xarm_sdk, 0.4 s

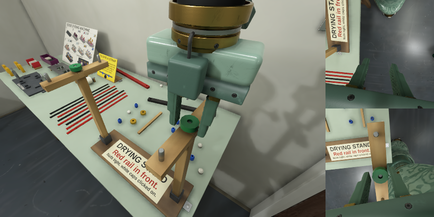R 332 -53 1145, 0 0 -100, -55 -83 0, 37. L 323 295 1128, 0 0 -100, -69 73 0, 41. Base. Head -3 41. Camera 180 -4 1309, 75 -4 -66, -5 -100 0
right.set_servo_cartesian([332.1, -53.1, 1145.1, -179.9, -0.3, -33.6])
right.set_gripper_position(284)
left.set_servo_cartesian([322.8, 294.9, 1127.5, -179.9, 0.2, -136.5])
left.set_gripper_position(313)
base.move(0.0, 0.0, 0.0)
head.move(-3.1, 41.4)

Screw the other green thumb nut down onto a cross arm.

right.set_servo_cartesian([331.5, -53.9, 1145.7, -180.2, -0.4, 16.6])
left.set_servo_cartesian([322.7, 294.9, 1127.5, -179.9, 0.2, -136.5])
